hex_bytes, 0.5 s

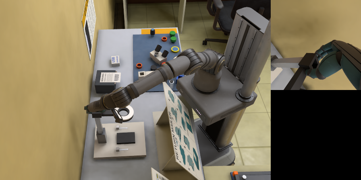R -194 961 694, -8 91 41, -100 -7 -5, 34, tips 12 15 104, 16 62 105, 3 62 105. Base. Camera 1225, -2 76 64, 100 3 0

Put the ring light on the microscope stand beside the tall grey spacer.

84E82E82381B7D27F0C3E800800800800800800800800800800800800
